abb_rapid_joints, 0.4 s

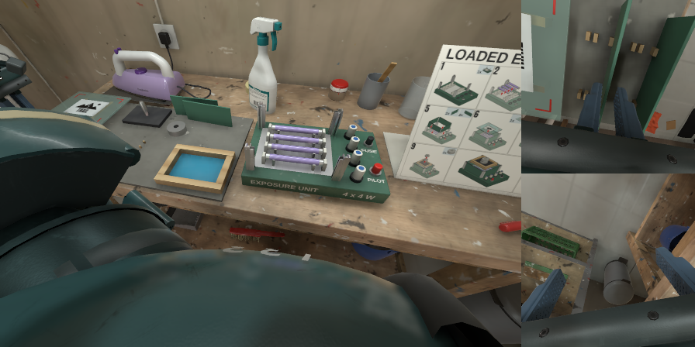R joints 103 92 -82 131 -77 106 -110, 290 -366 162, 1 -1 -100, 49 87 0, 110. L joints 86 105 -81 43 -93 95 -129, 110 807 98, 0 -1 -100, -92 -40 0, 16. Torso joints 382. Base. Head 36 50. Camera 92 45 425, 52 38 -77, 59 -81 0
T_ROB_R: MoveAbsJ [103.3,91.7,-81.9,131.1,-76.7,106.2,-109.8], vmax, fine, tool0;
T_ROB_R: g_MoveTo 110.0;
T_ROB_L: MoveAbsJ [86.0,105.0,-80.7,42.5,-93.2,94.8,-128.7], vmax, fine, tool0;
T_ROB_L: g_MoveTo 16.4;
Set_torso [381.7];
Set_base [0.0,0.0,0.0];
Set_head [36.0,50.1];

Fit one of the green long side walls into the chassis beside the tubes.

T_ROB_L: MoveAbsJ [87.5,105.1,-90.3,42.5,-87.6,88.9,-128.8], vmax, fine, tool0;
Set_base [-0.1,0.1,0.0];
Set_head [35.8,50.1];
